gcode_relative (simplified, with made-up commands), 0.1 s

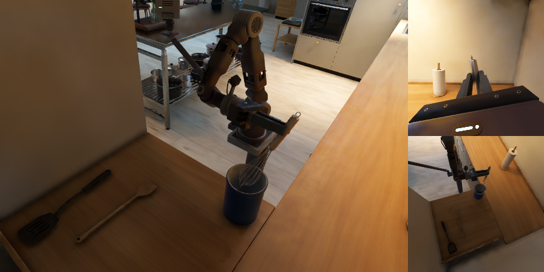R 378 195 344, 13 99 8, 94 -15 30, 20. Camera 931 341 730, -64 -46 -62, -61 79 5

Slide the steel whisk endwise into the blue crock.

G91 G1 X2.1 Y1.4 Z-15.9 A-1.0 B0.2 C-0.3 S0.0
